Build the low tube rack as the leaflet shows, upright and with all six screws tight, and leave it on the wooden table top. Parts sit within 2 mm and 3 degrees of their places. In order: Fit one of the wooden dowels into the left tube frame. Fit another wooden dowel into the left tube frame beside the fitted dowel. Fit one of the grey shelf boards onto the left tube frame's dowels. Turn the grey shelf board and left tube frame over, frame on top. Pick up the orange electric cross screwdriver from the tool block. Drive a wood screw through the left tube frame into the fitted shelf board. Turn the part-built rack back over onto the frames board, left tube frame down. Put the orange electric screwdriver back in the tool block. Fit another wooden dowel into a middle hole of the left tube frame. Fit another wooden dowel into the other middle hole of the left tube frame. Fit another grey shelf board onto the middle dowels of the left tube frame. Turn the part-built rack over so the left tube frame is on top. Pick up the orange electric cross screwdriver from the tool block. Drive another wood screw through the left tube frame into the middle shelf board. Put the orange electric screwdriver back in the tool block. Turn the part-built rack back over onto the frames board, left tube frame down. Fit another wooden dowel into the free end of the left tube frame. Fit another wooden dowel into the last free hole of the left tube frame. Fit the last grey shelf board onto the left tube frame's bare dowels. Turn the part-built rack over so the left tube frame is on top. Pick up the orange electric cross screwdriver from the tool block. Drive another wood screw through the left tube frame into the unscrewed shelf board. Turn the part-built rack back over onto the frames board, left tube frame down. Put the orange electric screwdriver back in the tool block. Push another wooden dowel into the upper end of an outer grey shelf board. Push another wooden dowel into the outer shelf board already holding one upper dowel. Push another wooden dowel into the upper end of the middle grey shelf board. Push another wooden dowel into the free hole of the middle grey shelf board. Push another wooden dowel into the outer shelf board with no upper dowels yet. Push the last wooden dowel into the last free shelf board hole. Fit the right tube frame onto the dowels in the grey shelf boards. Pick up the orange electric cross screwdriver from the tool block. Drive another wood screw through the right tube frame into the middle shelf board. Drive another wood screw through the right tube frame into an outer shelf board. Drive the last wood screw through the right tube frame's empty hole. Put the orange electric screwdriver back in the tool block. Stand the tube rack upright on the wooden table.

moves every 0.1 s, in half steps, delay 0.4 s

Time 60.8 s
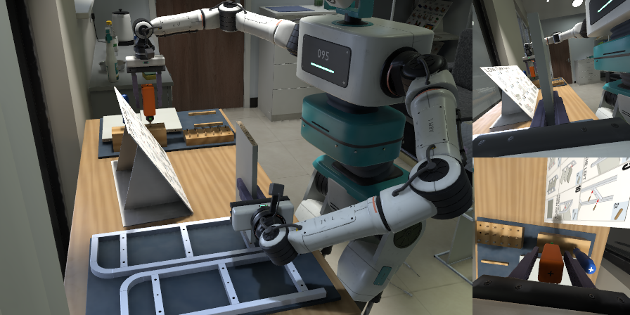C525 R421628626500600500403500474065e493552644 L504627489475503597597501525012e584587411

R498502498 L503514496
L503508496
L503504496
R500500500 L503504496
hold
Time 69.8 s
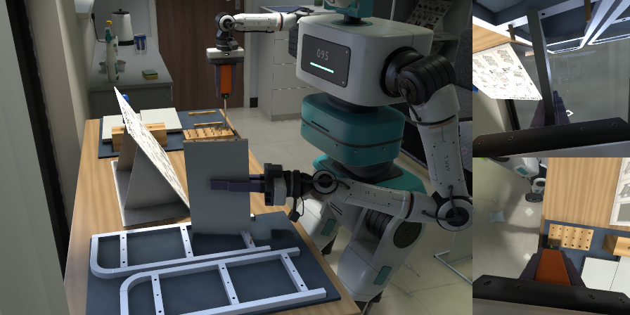C525 R488623652499600501403500474042e561560669 L485625486400498501499501400012e625634472

hold
hold
hold
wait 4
R495490483500502500500 L502536490
R493482462498508500500 L502530490
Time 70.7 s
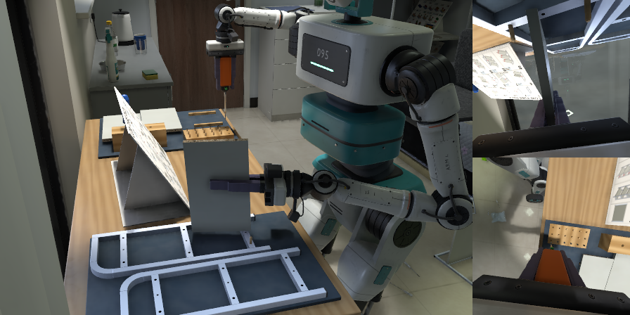C525 R488617652500600501403500474042e560560669 L485625486400498501499501400012e626634473

R489472437498514500500e471486503 L502518490e509502526
R488466414496520499500e457478502 L501506492e505504505
R485464397494524497500 L501494494e501502486
R484466389493526497500 L500480498e497498475
R485470387493526497500 L500468502502502502500
R485476387494526499500 L502466502504502501500
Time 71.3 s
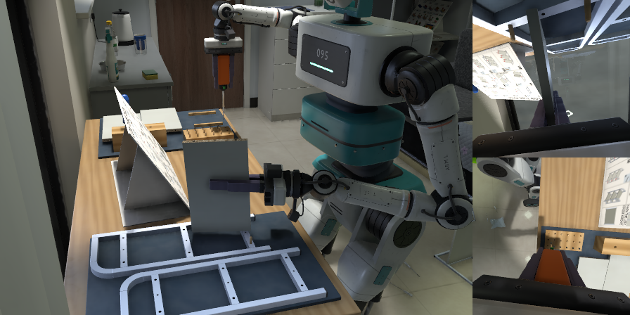C525 R486613642500600500402500482042e556559669 L484625486400499501499501400012e626634474

R483482385494528497500 L502470502506504499500
R483486385494528497500 L501474504512506500500
R483492385494528497500 L504484503523512498500
R483496385494526497500 L507492503536520494500
R483500383496526497500 L512496502545524490500
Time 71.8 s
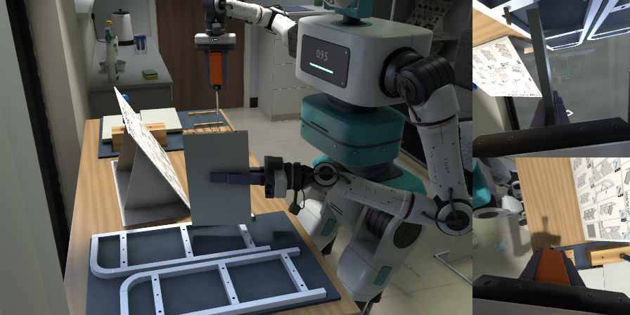C525 R482605611501600495400502507042e533557668 L485619486400499501499501400012e624634468

R485504383496528497500e404508425 L512500500549526487500e499476451
R485508385495528495500e417502423 L514500501552526483500e496452414
R485510387494526497500 L516498499556524482500
R485516383496526497500 L515502497553524477500
R485522385496526497500 L514502501551524477500
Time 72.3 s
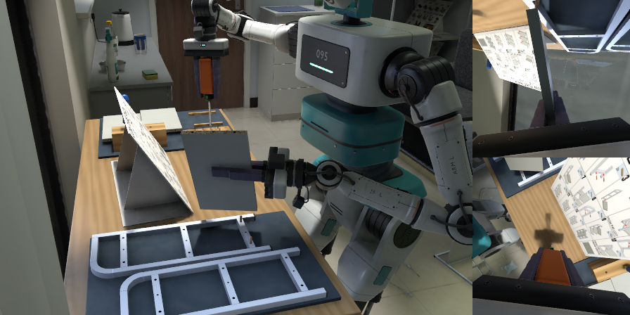C525 R477604579504600491405506532042e502562653 L486616486402503518484532407012e622629451

R485526387496526497500 L514502501550522475500
R484528391496526497500 L514502501548520472500
R485530397496524497500 L516500501548520470500
R487532406496522497500 L514500499549520468500
R491526431496516499500 L514500499547518466500
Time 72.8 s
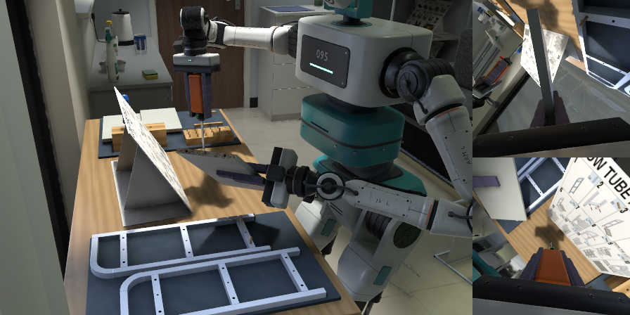C525 R473608547505599488417511554042e481564629 L490617487410506542477577440012e620613428

R492516458496510499500 L514500499545518466500
R495506481 L516500501543520463500
L516500503542520461500
L513500505542518461500
L513500507540518459500
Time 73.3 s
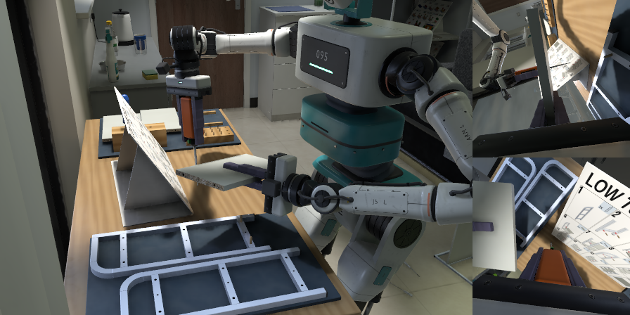C525 R471616522506599485429515568042e473567606 L494617486421507561497599485012e611590411

L513500505539518456500
L513500505537518456500
L513502505535520454500
L511502504534520451500
L511502504530518451500
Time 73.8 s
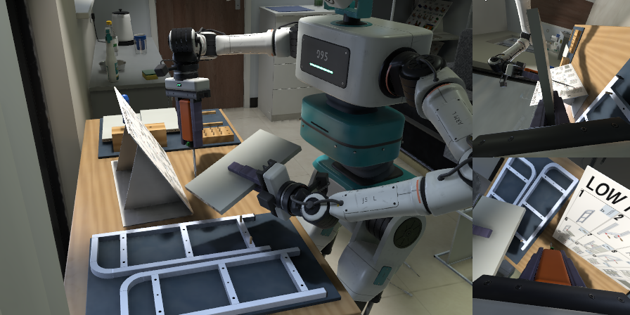C525 R470617521506598484429516569042e473568605 L498617487437506577535591522012e602579407

L511504504528518450500
L512506502524520448500
L510506500522520447500
L508506500518518448500
R500498500 L507508497515516452500
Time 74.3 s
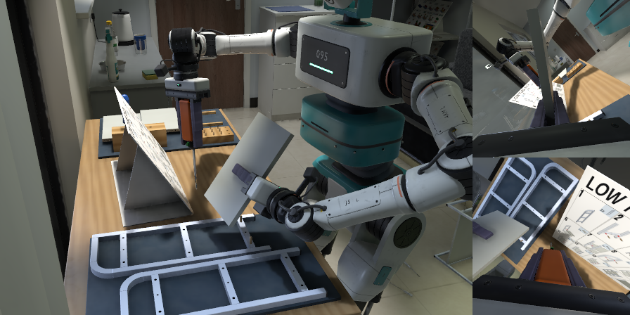C525 R470617521506599484429516569042e473568605 L502618488454504589575555536012e593574407

L505512497509510465500
L504514499504506478500
L502510498504504489500
L500508500
L500504500500500500500
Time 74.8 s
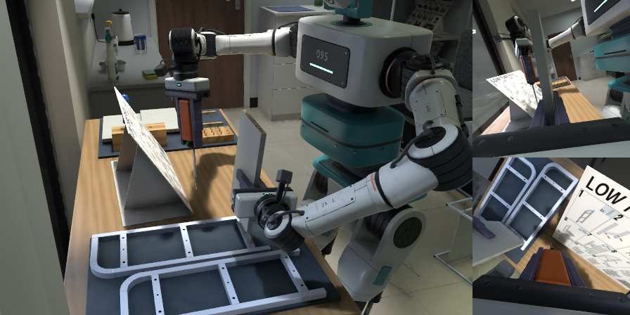C525 R470617521506598484429516569042e473568605 L504620488472505596596508527012e582571408

L500500500
hold
hold
hold
hold
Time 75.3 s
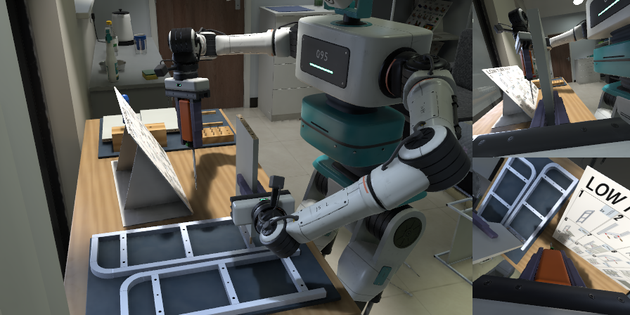C525 R470617521506598484429516569042e473568605 L505623487475505597597500525012e578572409

hold
hold
hold
hold
hold
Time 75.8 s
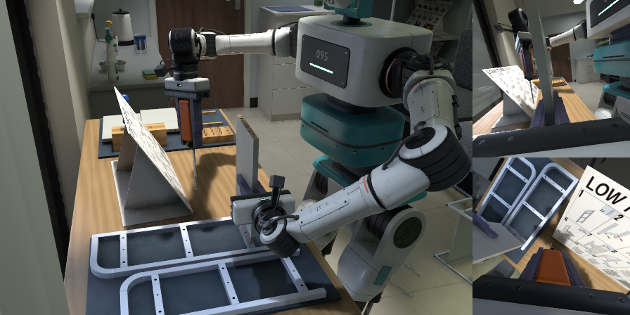C525 R470617521506598484429516569042e473568605 L505623487475505597597500525012e579572409

R502498502
R503498505
hold
hold
hold
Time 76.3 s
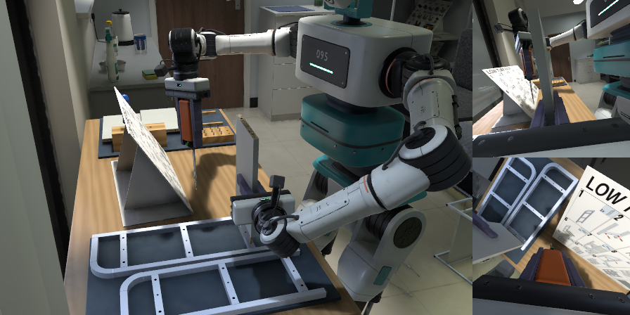C525 R470617521506598484429516569042e473568605 L505623487475505597597500525012e579572409

L502502500
R500498500 L502506500
L502510500
L500512500
L500512500
L502512502500500498500
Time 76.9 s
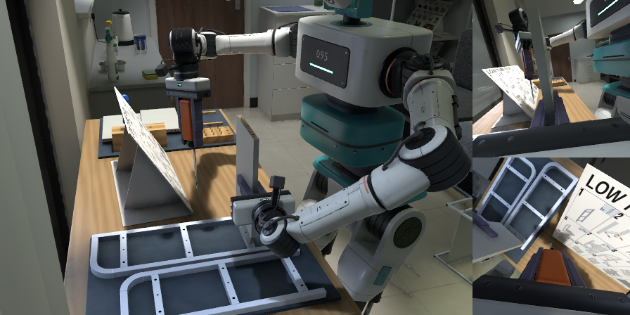C525 R470617522506598484429516569042e473568605 L505623488475505597597500525012e579572409

L502512502
L500512500e493502503
L500512498e493502503
L500512500500500500500e493504503
L502512500
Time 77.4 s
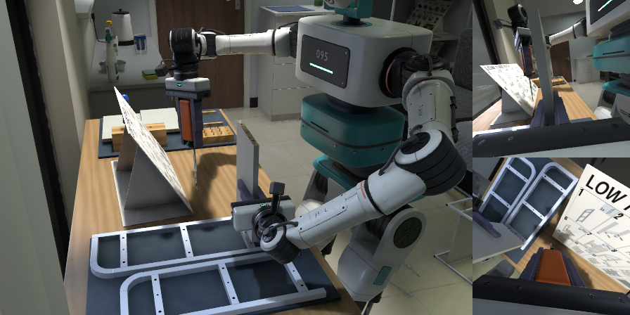C525 R470617522506598484429516569042e473568605 L505627488475505597597499525012e578574410

L502512500
L500514500
L500512500
hold
hold
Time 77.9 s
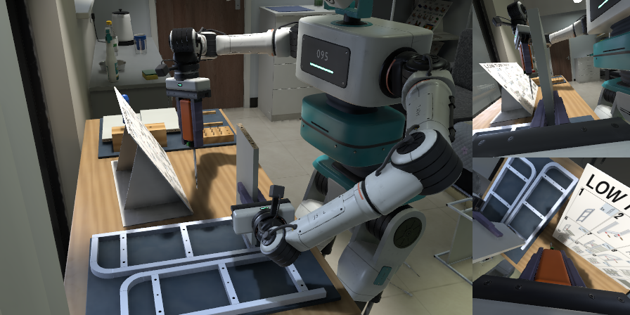C525 R470617522506598484429516569042e473568605 L505629488475506597597500525012e576574410

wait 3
L502514500
L502516500
L500522500
L500528500
L500530500
L500536498
L500540498
L500542498
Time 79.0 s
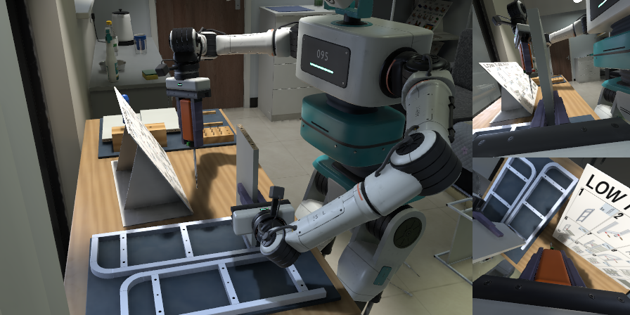C525 R470617522506598484429516569042e473568605 L505630488475506597597500525012e576575410

L500544498
L500544498
hold
hold
hold
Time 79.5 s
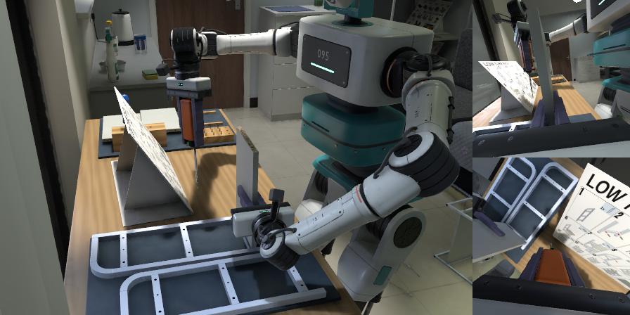C525 R471617522506598484429516569042e473568605 L505631488475506597597500525012e575576411

hold
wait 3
L500542498
L500544498
L498544498
L498542498
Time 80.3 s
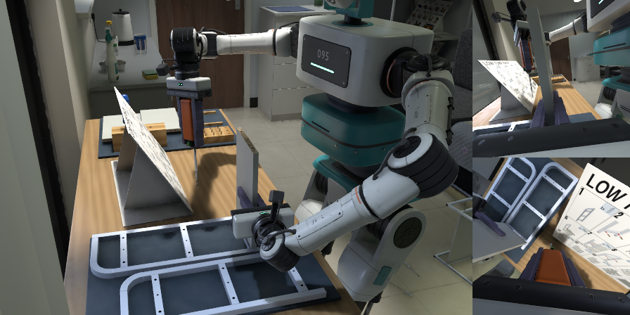C525 R471617522506598484429516569042e473568605 L505632488475506597597500525012e575577411

L498536498
L498530498
L500520498
L500508498
L498496498
L498486498
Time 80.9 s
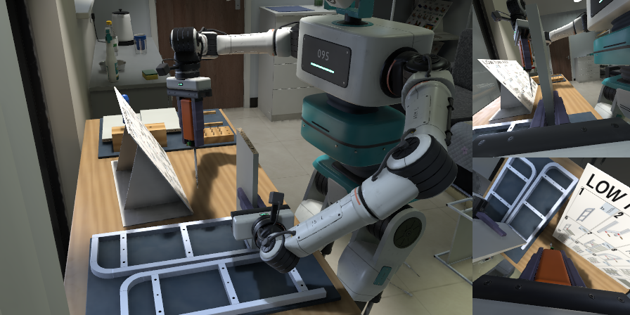C525 R471617522506598484429516569042e473568605 L505633488475506597597500525012e575577411

L498476498
L500474500
L502478500
L500482500
hold
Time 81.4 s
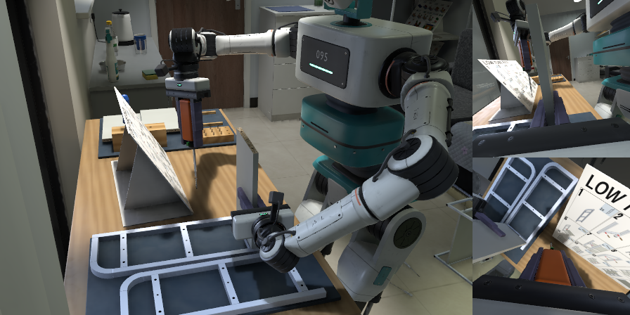C525 R470617522506598484429516569042e473568605 L505632487475506597597499525012e576577411

hold
hold
hold
hold
hold
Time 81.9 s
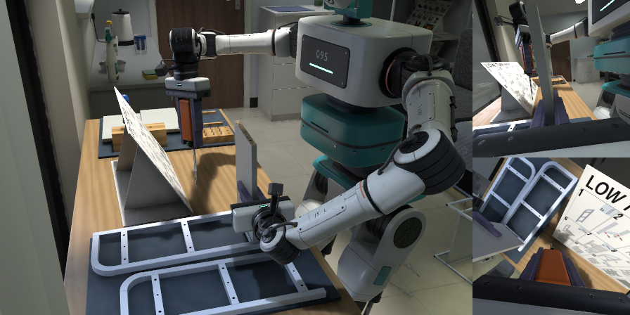C525 R470617522506598484429516569042e473568605 L505627487475506597597497525012e577574410

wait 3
R510498512493496503500e505494527 L499488494495498513500
R519496528485490505500e514500564 L496478487492494523500
R527490550474482509500 L494464478485488536500
R533486565465474512500 L493454472479486547500e556476484
R524482576464466520500 L489450470475486556500e553480488
R512478579465462524500 L489450473477488559500e552490492
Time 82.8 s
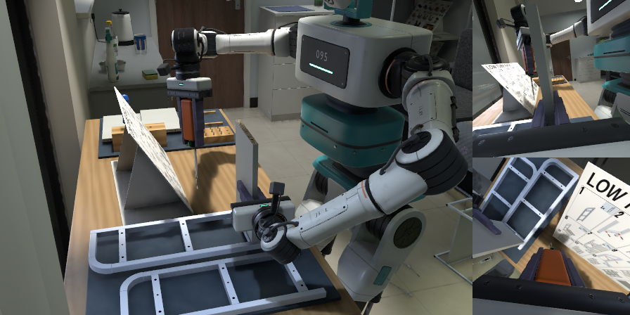C525 R471617523505598481428517567042e474568608 L504626486473507596596502527012e578573410

R496472577470460529500 L486454479477488559500e546494494
R482464572476458532500 L483456483475488558500
R469458565483456536500 L480460488474490560500
R461452558491454537500 L479464492472488560500
R457444543502452535500 L478466496473486558500
